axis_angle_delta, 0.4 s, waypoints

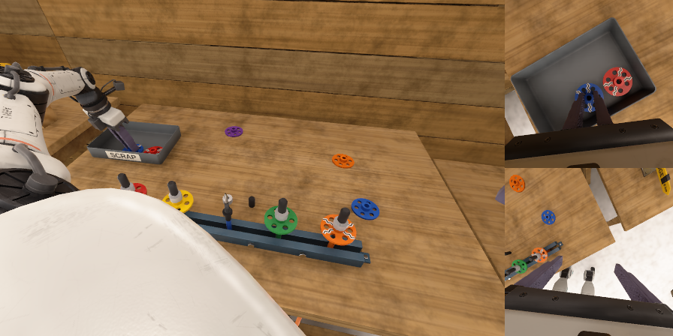R 503 -70 293, 0 0 -100, 0 -100 0, 128. L 237 838 25, 23 8 -97, 32 -95 0, 22. Base. Head 49 42. Camera 125 63 515, 49 56 -67, 75 -66 0

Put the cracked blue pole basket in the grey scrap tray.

right position: 0.0 0.0 0.0
left position: 0.0 0.0 -0.1; rotation: 0.79 0.51 -0.34 0.1; gripper: 4.5
base: 0.0 0.0 0.0
